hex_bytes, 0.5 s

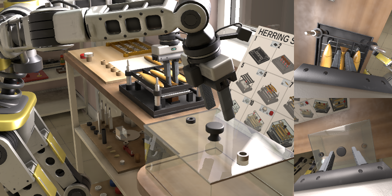R 134 336 783, 27 95 14, 44 0 -90, 55. L 67 455 1298, 4 99 -9, -90 0 -44, 15. Base. Camera 539, -1 37 93, 100 3 0

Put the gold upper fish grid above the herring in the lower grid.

8008008008008008008088078017C38038007E2BB4800800800
